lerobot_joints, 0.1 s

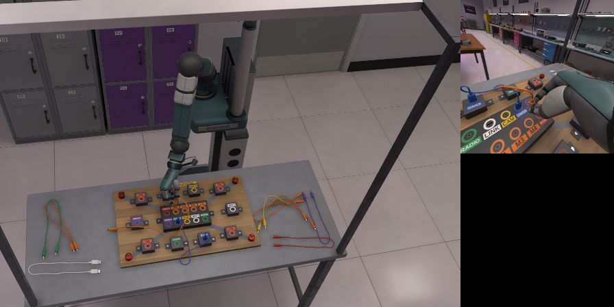R joints -64 39 129 -40 44, 261 492 114, -21 51 -83, 86 51 9, 0, tips 14 38 125, 15 60 126, 6 45 65. Torso joints 744. Base. Camera 459 1627 1846, -22 -60 -77, -97 22 10
{"j1.pos": -64.1, "j2.pos": 38.9, "j3.pos": 128.9, "j4.pos": -40.1, "j5.pos": 43.6, "grip.pos": 0, "thumb_x.pos": 14.3, "thumb_y.pos": 38.3, "thumb_z.pos": 124.5, "index_x.pos": 15.5, "index_y.pos": 59.6, "index_z.pos": 126.1, "middle_x.pos": 6.2, "middle_y.pos": 44.5, "middle_z.pos": 65.0, "t1.pos": 743.7, "forward.pos": 0.0, "left.pos": 0.0, "turn_left.pos": 0.0}

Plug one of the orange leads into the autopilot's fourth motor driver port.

{"j1.pos": -63.7, "j2.pos": 43.8, "j3.pos": 127.8, "j4.pos": -45.3, "j5.pos": 43.7, "grip.pos": 0, "thumb_x.pos": 15.4, "thumb_y.pos": 46.9, "thumb_z.pos": 121.8, "index_x.pos": 16.6, "index_y.pos": 50.7, "index_z.pos": 123.4, "middle_x.pos": 6.2, "middle_y.pos": 44.6, "middle_z.pos": 65.2, "t1.pos": 743.8, "forward.pos": 0.0, "left.pos": 0.0, "turn_left.pos": 0.0}
